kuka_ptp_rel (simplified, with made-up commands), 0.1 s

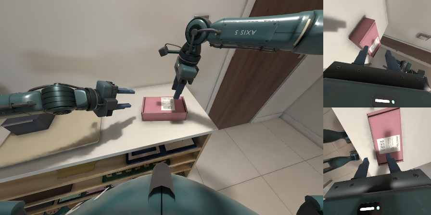R joints 115 27 -107 89 -62 74 -35, 487 -57 172, 2 23 -97, 100 4 3, 50. L joints 105 68 -111 132 49 -27 -44, 463 129 154, 63 -60 -49, 34 -34 87, 50. Torso joints 350. Base. Head 0 43. Camera 112 0 433, 73 0 -68, 0 -100 0

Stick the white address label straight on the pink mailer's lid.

R: PTP_REL {A1 0.74, A2 0.91, A3 0.36, A4 0.68, A5 0.39, A6 0.79, A7 0.02}
